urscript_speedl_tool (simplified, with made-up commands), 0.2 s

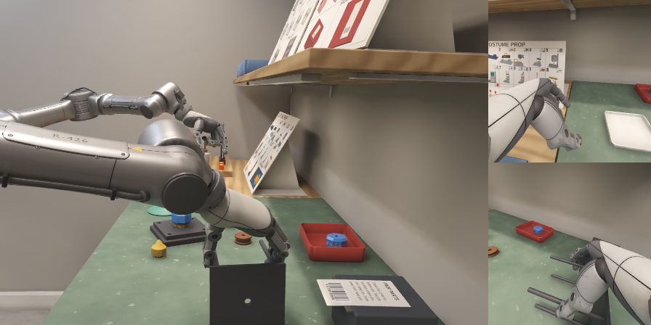R 4 267 624, -5 92 40, 99 0 13, 83, tips 10 0 134, 25 103 135, 6 96 135, -11 95 131. L -91 198 1287, 26 84 -47, -87 0 -48, 40, tips 12 -12 134, 16 -89 135, 7 -47 80, -11 -43 71. Base. Camera 360, 1 18 98, 100 -3 0

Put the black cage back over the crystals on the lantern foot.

right: speedl(in_tool([0.059, -0.021, -0.006, 0.03, -0.34, -0.03]), a=5)
right: rq_move(87)
right: set_thumb([0.000, 0.000, 0.000])
right: set_index([0.000, 0.000, 0.000])
right: set_middle([0.000, 0.000, 0.000])
right: set_ring([0.000, 0.000, 0.000])
left: speedl(in_tool([0.000, 0.000, 0.000, 0.00, 0.00, 0.00]), a=5)
left: rq_move(157)
left: set_thumb([0.000, 0.000, 0.000])
left: set_index([0.000, 0.000, 0.000])
left: set_middle([0.000, 0.000, 0.000])
left: set_ring([0.000, 0.000, 0.000])
set_base([0.000, 0.000, 0.00])
